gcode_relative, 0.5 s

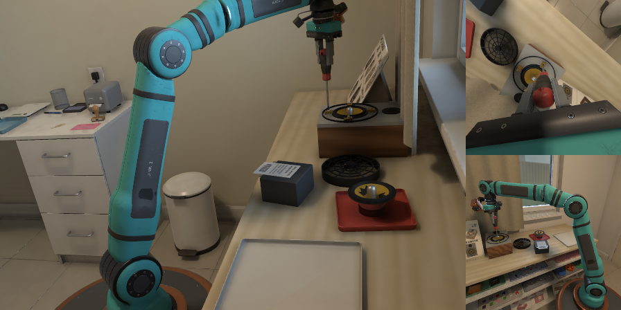R 533 596 299, 0 0 -100, -76 65 0, 31. Camera 740 -870 641, -33 86 -39, 94 30 -13

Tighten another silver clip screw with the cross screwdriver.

G91 G1 X-0.1 Y1.2 Z0.0 A0.0 B0.0 C-56.8 S21.6
